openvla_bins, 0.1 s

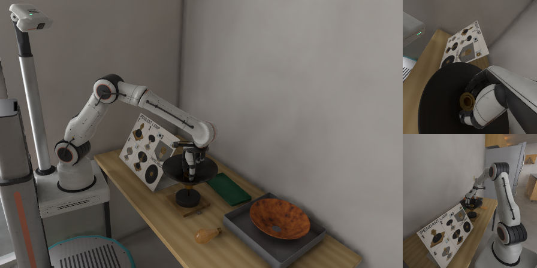R -56 182 1351, -7 92 38, -24 -38 89, 53, tips 21 27 177, 34 100 179, 9 101 179, -14 57 94, -30 56 85. Camera 905, 8 -91 -42

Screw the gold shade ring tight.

128 128 128 128 128 128 67 128 136 126 127 124 127 128 124 126 128 128 126 129 128 126
